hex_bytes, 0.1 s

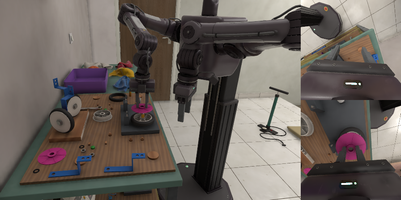R -30 402 861, 0 100 0, 100 0 -2, 30. L 133 347 673, 0 100 0, -43 0 -90, 70. Base. Camera 531, 1 40 92, 100 -2 0

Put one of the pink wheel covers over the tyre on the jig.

7F680C863800800800FFF7FE8058028008008005D5800800800
